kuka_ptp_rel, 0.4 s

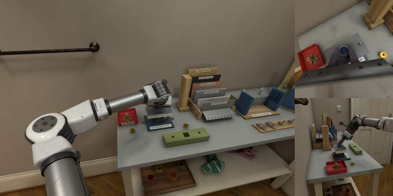R joints -17 99 86 105 115 71 -63, 753 -362 908, 54 -33 -77, -52 -85 0, 28. Torso joints 526. Camera 249 -40 1339, 75 -38 -54, -45 -89 0

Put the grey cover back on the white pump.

PTP_REL {A1 -0.03, A2 0.04, A3 -0.04, A4 0.07, A5 -0.01, A6 0.03, A7 -0.04}
GRIP(43.9)
